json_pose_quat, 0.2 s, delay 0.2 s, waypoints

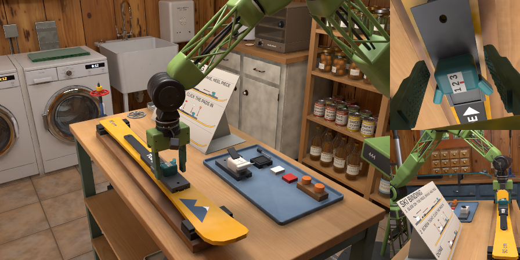R 936 48 945, 0 0 -100, 95 30 0, 68. Base. Camera 1059 976 1487, -19 -90 -40, -98 22 -2
{"arm": {"position": [0.936, 0.048, 0.945], "rotation": [0.000, -0.591, -0.807, -0.001], "gripper": 0.068}, "base": [0.000, 0.000, 0.000]}

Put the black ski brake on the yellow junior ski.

{"arm": {"position": [0.929, 0.045, 0.981], "rotation": [0.000, -0.592, -0.806, -0.002]}}
